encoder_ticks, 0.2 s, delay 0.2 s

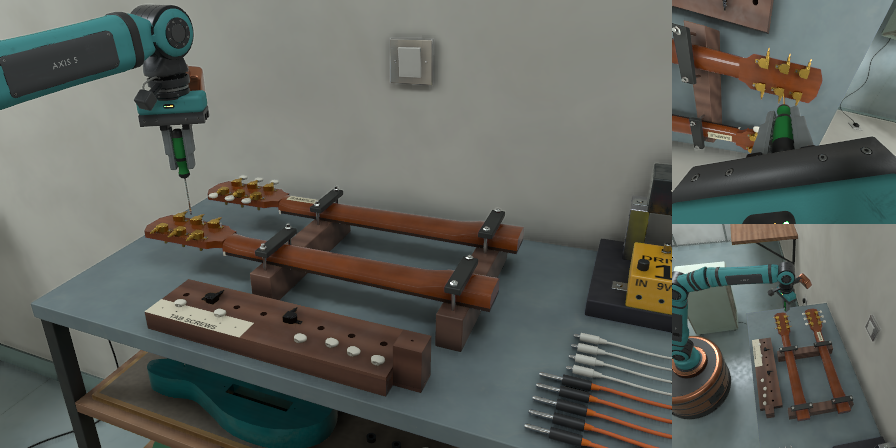R joints 13 14 72 0 94 -37, 773 -170 204, 0 -1 -100, -40 92 -1, 20. Base. Camera -72 -845 555, 83 37 -42, 39 -92 -4
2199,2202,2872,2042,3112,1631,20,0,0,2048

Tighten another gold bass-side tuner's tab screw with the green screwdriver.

2205,2205,2868,2049,3116,987,0,0,0,2048
